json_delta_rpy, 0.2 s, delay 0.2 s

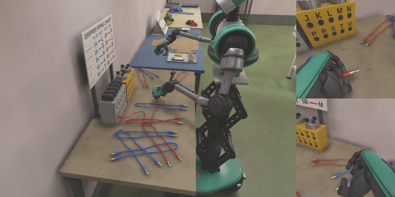R 433 -331 180, -1 50 -87, 100 3 0, 13, tips 17 27 107, 17 66 108, 6 43 74, -10 40 66, -22 39 60. L 395 30 33, -6 -50 -86, -99 12 0, 1, tips 18 -35 106, 18 -57 108, 7 -44 63, -10 -42 56, -22 -42 51. Base. Camera 250 1328 818, 15 -84 -53, -99 -17 0

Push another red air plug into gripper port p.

{"left": {"position": {"x": 9.1, "y": 3.7, "z": 8.8}, "rotation": {"roll": 0.1, "pitch": 0.5, "yaw": 8.5}, "grip": 0.00, "thumb": {"thumb_x": 0.7, "thumb_y": -5.5, "thumb_z": -3.7}, "index": {"index_x": 1.8, "index_y": 4.9, "index_z": -3.4}}}
